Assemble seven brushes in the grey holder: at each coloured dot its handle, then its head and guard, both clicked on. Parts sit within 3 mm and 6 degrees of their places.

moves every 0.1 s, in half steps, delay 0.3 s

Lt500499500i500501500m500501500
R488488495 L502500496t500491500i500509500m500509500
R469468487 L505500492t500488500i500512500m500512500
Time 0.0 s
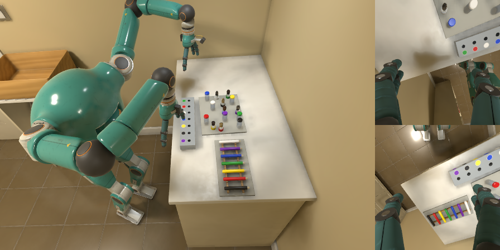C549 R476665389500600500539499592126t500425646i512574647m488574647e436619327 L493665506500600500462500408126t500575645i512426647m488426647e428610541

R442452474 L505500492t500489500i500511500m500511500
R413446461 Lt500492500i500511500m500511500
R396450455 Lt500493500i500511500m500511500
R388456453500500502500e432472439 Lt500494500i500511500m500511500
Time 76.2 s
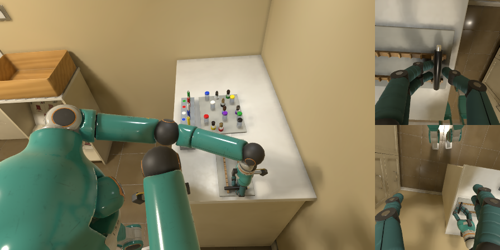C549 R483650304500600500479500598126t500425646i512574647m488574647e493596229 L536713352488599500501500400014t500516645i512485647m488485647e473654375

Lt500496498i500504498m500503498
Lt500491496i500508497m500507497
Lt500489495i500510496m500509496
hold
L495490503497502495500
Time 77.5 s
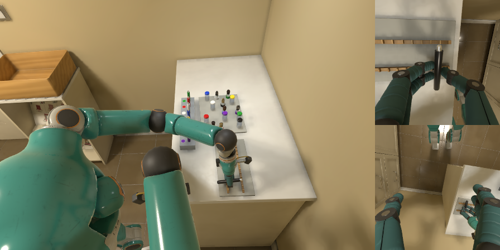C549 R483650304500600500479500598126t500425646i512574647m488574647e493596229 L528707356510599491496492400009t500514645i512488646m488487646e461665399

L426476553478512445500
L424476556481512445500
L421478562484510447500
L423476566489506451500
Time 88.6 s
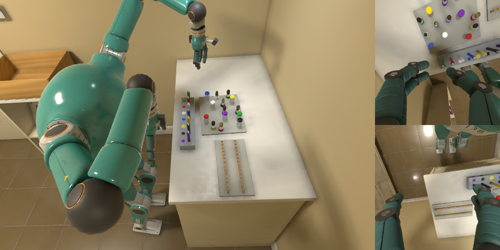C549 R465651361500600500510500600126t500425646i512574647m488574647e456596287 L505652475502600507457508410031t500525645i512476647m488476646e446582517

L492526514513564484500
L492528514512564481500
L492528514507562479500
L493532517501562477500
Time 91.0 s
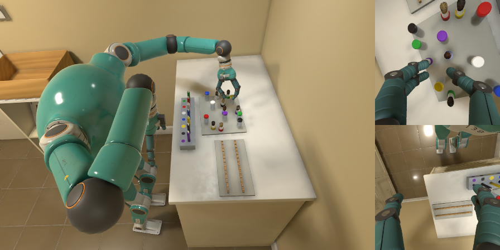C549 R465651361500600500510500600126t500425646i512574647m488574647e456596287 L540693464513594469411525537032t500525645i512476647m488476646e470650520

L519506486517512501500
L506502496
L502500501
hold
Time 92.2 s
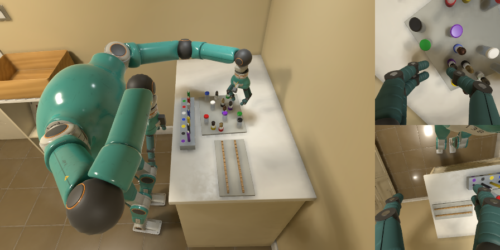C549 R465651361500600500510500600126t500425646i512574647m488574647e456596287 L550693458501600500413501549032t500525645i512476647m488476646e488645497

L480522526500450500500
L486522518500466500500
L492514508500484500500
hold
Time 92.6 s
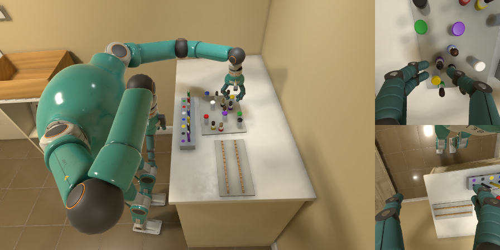C549 R465651361500600500510500600126t500425646i512574647m488574647e456596287 L544696465500600500400500506032t500525645i512476647m488476646e484648504

L502500501500500500500
hold
L500504500
L500524500
L500546500e496514500
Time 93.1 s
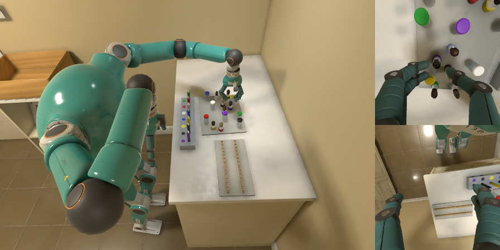C549 R465651361500600500510500600126t500425646i512574647m488574647e456596287 L543699467500600500400500496032t500525645i512476647m488476646e482650506

L498556499e494518498
L498554499
L501536498
L500518500t500497500i500505500m500504500
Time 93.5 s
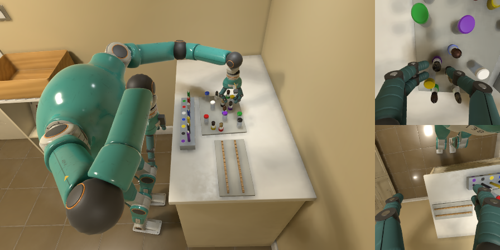C549 R465651361500600500510500600126t500425646i512574647m488574647e456596287 L543704467500600500400500496032t500525645i512476647m488476646e481651506

Lt500496500m500505500
Li500505500
Lt500496500i500506500m500505500
Lt500496500i500505500m500505500
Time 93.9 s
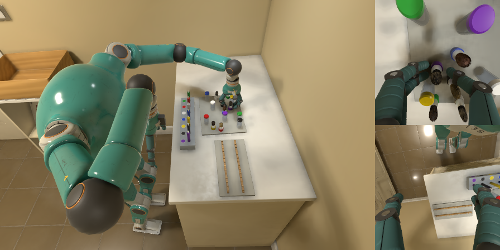C549 R465651361500600500510500600126t500425646i512574647m488574647e456596287 L543712467500600500400500495031t500525645i512476647m488476646e480655505

Lt500496501i500506500m500505500
Lt500496501i500506500m500505500
Lt500496500m500505500
Lt500499500i500501500m500501500
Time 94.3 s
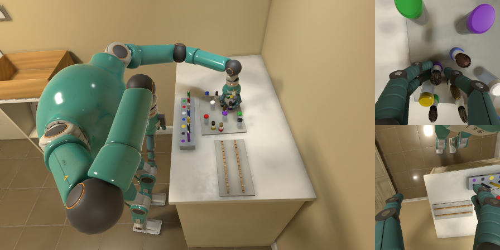C549 R465651361500600500510500600126t500425646i512574647m488574647e456596287 L543712467500600500400500496019t500520645i512484647m488483646e480655505

Lt500492497i500506498m500505498
Lt500485493i500511495m500510495
Lt500480491i500515493m500514494
L500496500t500482491
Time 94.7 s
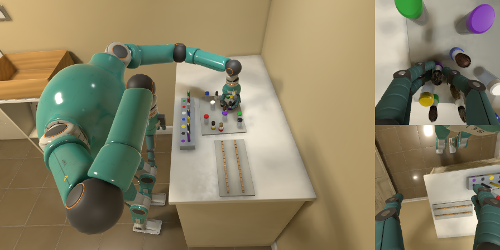C549 R465651361500600500510500600126t500425646i512574647m488574647e456596287 L543712467500600500400500496013t500517646i512488647m488487647e480655505

L500470500t500482492i500514494m500515494
L499438497
L487414486498506499500
L467406466500514500500
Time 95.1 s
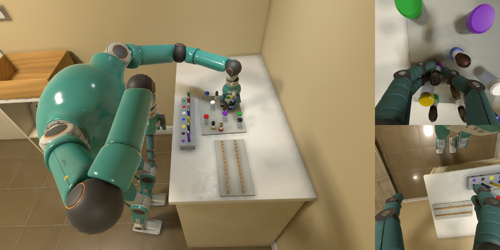C549 R465651361500600500510500600126t500425646i512574647m488574647e456596287 L543712467500600500400500496009t500514645i512489646m488487646e480655505

L443420441501524498500
L425444420499530497500e507466505
L414460411499534497500e509466499
L410462410499536497500e515462489
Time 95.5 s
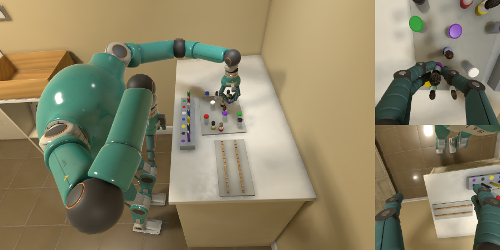C549 R465651361500600500510500600126t500425646i512574647m488574647e456596287 L540695463500600500400500501009t500514645i512489647m488487646e481648507

L411466408498536499500e522468474
L412470406500536500500e528464464
L410472405498536499500e533472453
L411476408498536499500e534472445
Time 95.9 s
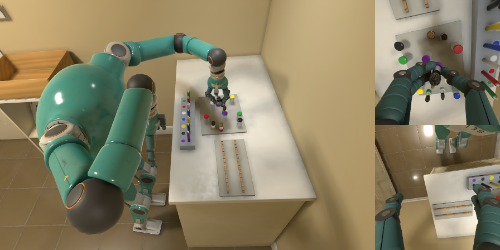C549 R465651361500600500510500600126t500425646i512574647m488574647e456596287 L522685445503600500403503525009t500514645i512489647m488487646e483641507

L411484408498536499500e535472432
L414488411498536499500e532482425
L431506432497528501500
L456516455497518501500
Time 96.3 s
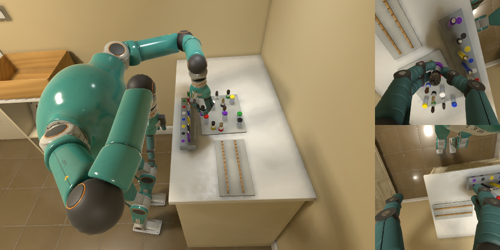C549 R465651361500600500510500600126t500425646i512574647m488574647e456596287 L503679425504600498413505550009t500514645i512489647m488487646e490635497

L481514479
L496504494500502500500
L500500500
hold
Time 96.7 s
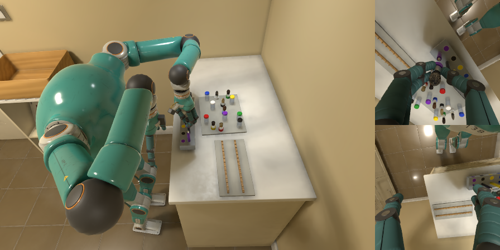C549 R465651361500600500510500600126t500425646i512574647m488574647e456596287 L489679409504600496426506567009t500514645i512489647m488487646e495634484

hold
Lt500484493i500515493m500516493
L502502501
L502514505496500498500
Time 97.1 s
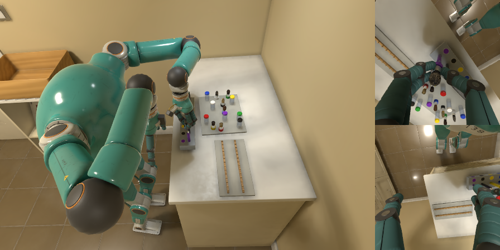C549 R465651361500600500510500600126t500425646i512574647m488574647e456596287 L488680409504600496426506567009t500514645i512489647m488487646e495634482

L502526510494500498500
L501530509
L499530502
L500526500
L500520500
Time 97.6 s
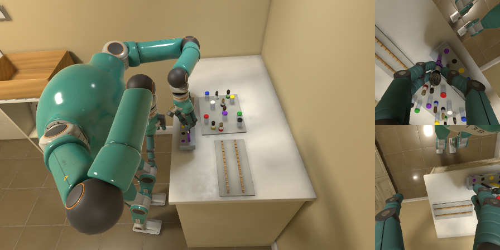C549 R465651361500600500510500600126t500425646i512574647m488574647e456596287 L488682409505600495426507567009t500514645i512489646m488487646e494636485

L500512500
L498508499
hold
L500506500
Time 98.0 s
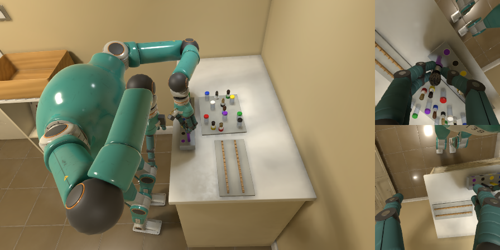C549 R465651361500600500510500600126t500425646i512574647m488574647e456596287 L488688410505600494426508567009t500514645i512489646m488487646e494640486

hold
hold
L500514500t500474486i500522489m500524488
L500522500t500466478i500529483m500531482
L499528502t500465478i500530483
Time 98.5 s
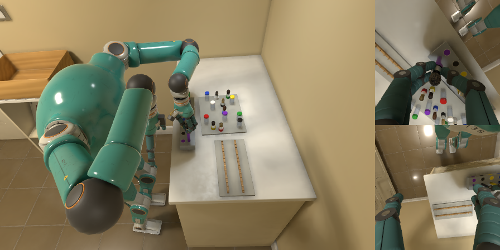C549 R465651361500600500510500600126t500425646i512574647m488574647e456596287 L488688410506600494426508567009t500514645i512489646m488487646e494640486

L499530502t500465477m500530484
L499524502m500531483
L498522504
L498508504
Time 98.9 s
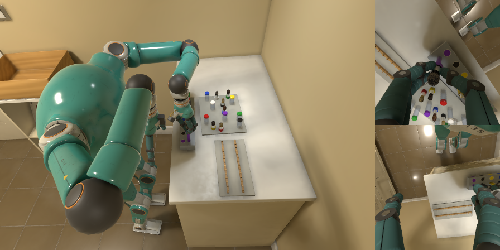C549 R465651361500600500510500600126t500425646i512574647m488574647e456596287 L488690410506600494426509567008t500513644i512489646m488487646e493641486

L498494504
L499492502
hold
hold
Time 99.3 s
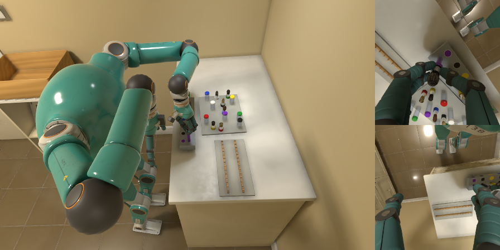C549 R465651361500600500510500600126t500425646i512574647m488574647e456596287 L488690410506600493426509567007t500512643i512489646m488486646e493641486

hold
hold
hold
hold
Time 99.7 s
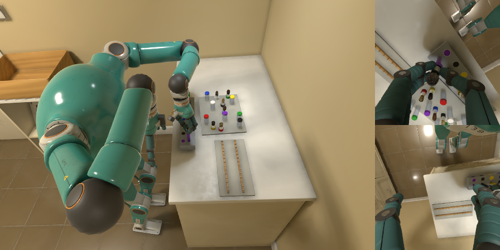C549 R465650361500600500510500600126t500425646i512574647m488574647e456596287 L488689410506600494426508567007t500512643i512489647m488486646e494641486

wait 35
Lt500467479i500531482
hold
hold
hold
hold
hold
hold
hold
hold
hold
hold
hold
hold
hold
hold
hold
hold
hold
hold
hold
hold
hold
hold
hold
hold
hold
hold
hold
hold
hold
hold
hold
hold
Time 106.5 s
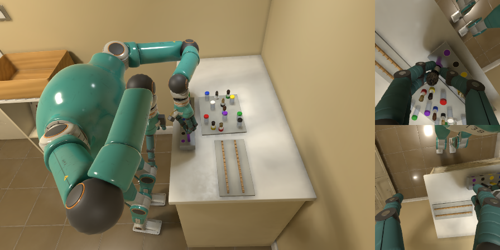C549 R465651361500600500510500600126t500425646i512574647m488574647e456596287 L488689410505600494426508567007t500512643i512489647m488486647e494641486

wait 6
L500502500t500478488i500521489m500522490
L500504500t500494498i500505498m500506498
L500504500t500501500i500499500m500499500
L500502500t500502500i500497500m500498500
Lt500503500i500497500m500497500
L500496500t500505500i500493500m500495500
L500470500t500511501i500488499m500492499
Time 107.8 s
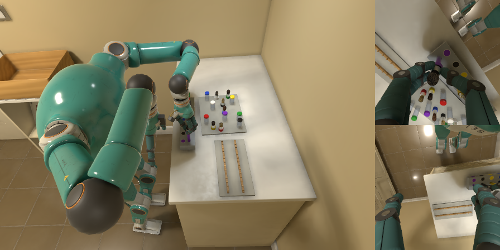C549 R465651361500600500510500600126t500425646i512574647m488574647e456596287 L488690410505600494426508567011t500514644i512487647m488484647e493641486

L501440503t500510501
L508414508t500506502i500494500m500496500
L521410518502502501500i500499500m500499500
L553456540503504503500
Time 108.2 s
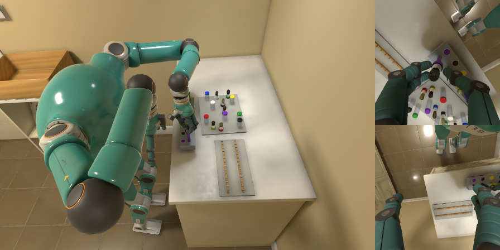C549 R466651361500600500510500600126t500425646i512574647m488574647e456596287 L488685410505600494426508567026t500521644i512479646m488478647e494640486

L582512563503504503500
L594544575505504504500
L596550576506506502500
L594554575506506502500
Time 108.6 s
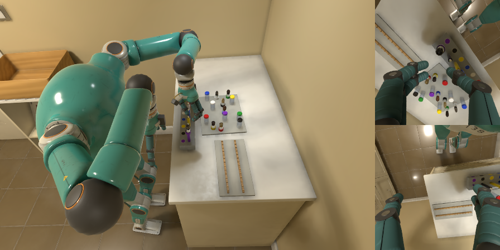C549 R465651361500600500510500600126t500425646i512574647m488574647e456596287 L496673416504600495428506569032t500525646i512476646m488476646e493630489

L591556573504506502500
L589560571504506502500
L585562566504504502500
L567554552504504500500
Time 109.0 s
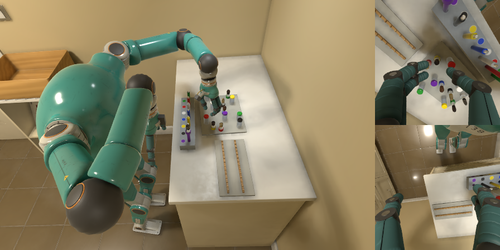C549 R465651361500600500510500600126t500425646i512574647m488574647e456596287 L516684433501600498430502572032t500525646i512476646m488476646e488635500

L544540534
L520520515
L505506504
hold
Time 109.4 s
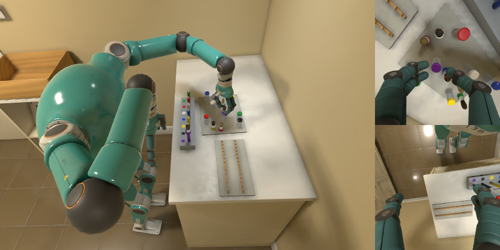C549 R466651361500600500510500600126t500425646i512574647m488574647e456596287 L532696446499600500432500574032t500525646i512476646m488476646e486639503

hold
L498514499
L498526499
L498534499
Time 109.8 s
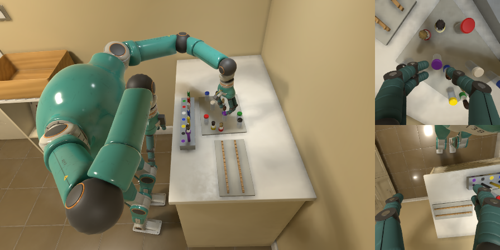C549 R465651361500600500510500600126t500425646i512574647m488574647e456596287 L534697447500600500433500574032t500525646i512476646m488476646e486640503

L501530498
L500522500
L500512500t500495500i500504500m500504500e502498501
Lt500488500i500511500m500512500
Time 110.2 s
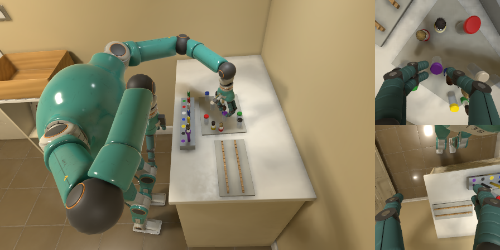C549 R465651361500600500510500600126t500425646i512574647m488574647e456596287 L534703447500600500433500574032t500525646i512476646m488476646e486642503

Li500511500
L500498500t500493498i500505499m500505499
Lt500485493i500509496m500511495
Lt500476487i500516493m500518492
